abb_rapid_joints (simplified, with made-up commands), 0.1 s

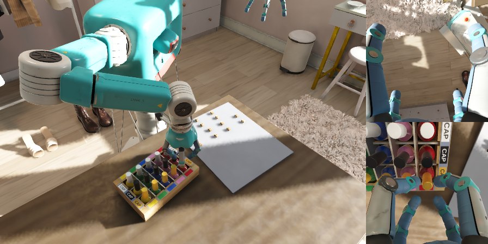R joints 94 105 -102 121 101 -71 11, 347 -449 97, -1 3 -100, 94 33 0, 30, tips 0 -21 123, 22 0 123, 0 22 123, -22 0 123. L joints 115 57 -83 87 -63 98 -35, 476 194 302, 0 0 -100, 0 -100 0, 126, tips 0 73 123, 73 0 123, 0 -73 123, -73 0 123. Torso joints 375. Base. Camera 518 -907 692, -25 69 -68, 94 33 -1
T_ROB_R: MoveAbsJ [94.2,104.9,-101.9,121.3,101.0,-71.1,11.4], v10, fine, tool0;
T_ROB_R: g_MoveTo 29.8;
T_ROB_R: Set_thumb [0.0,-21.3,122.6];
T_ROB_R: Set_index [21.6,0.0,123.1];
T_ROB_R: Set_middle [0.0,21.9,122.6];
T_ROB_R: Set_ring [-21.9,0.0,122.8];
T_ROB_L: MoveAbsJ [114.5,57.0,-82.5,87.0,-62.9,97.9,-34.9], v10, fine, tool0;
T_ROB_L: g_MoveTo 126.1;
T_ROB_L: Set_thumb [0.0,72.7,123.1];
T_ROB_L: Set_index [72.8,0.0,123.1];
T_ROB_L: Set_middle [0.0,-72.8,123.1];
T_ROB_L: Set_ring [-72.8,0.0,123.1];
Set_torso [374.7];
Set_base [0.0,0.0,0.0];

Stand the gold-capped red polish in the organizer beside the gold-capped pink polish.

T_ROB_R: MoveAbsJ [98.4,104.6,-97.2,121.6,105.2,-78.3,13.6], v300, fine, tool0;
T_ROB_R: g_MoveTo 30.2;
T_ROB_R: Set_thumb [0.0,-21.4,122.6];
T_ROB_R: Set_index [22.2,0.0,123.1];
T_ROB_R: Set_middle [0.0,22.0,122.6];
T_ROB_R: Set_ring [-22.2,0.0,122.8];
T_ROB_L: MoveAbsJ [114.4,57.0,-82.5,86.9,-63.0,97.8,-35.0], v10, fine, tool0;
